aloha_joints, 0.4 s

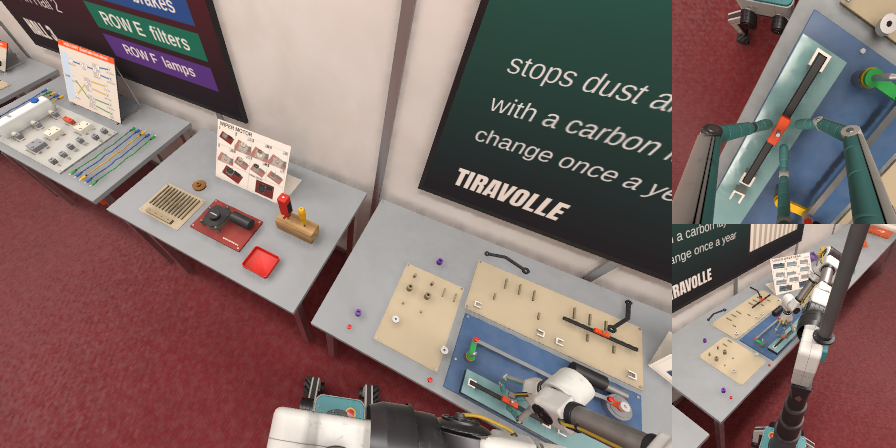R joints 11 112 -75 129 61 -29 59, 184 -547 54, -1 1 -100, 94 -35 -2, 40, tips 0 -27 199, 22 13 199, -23 13 199. Torso joints 476. Base. Camera 44 -4 1179, 55 8 -83, 13 -99 -1
[0.190, 1.952, -1.312, 2.253, 1.065, -0.505, 1.030, 0.23, 0.000, -0.027, 0.199, 0.022, 0.013, 0.199, -0.023, 0.013, 0.199, 0.476, 0.000, 0.000, 0.000]

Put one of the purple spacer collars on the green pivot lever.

[0.180, 1.943, -1.066, 2.350, 1.193, -0.710, 0.949, 0.19, 0.000, -0.025, 0.200, 0.022, 0.012, 0.200, -0.021, 0.012, 0.200, 0.476, 0.000, 0.000, 0.000]
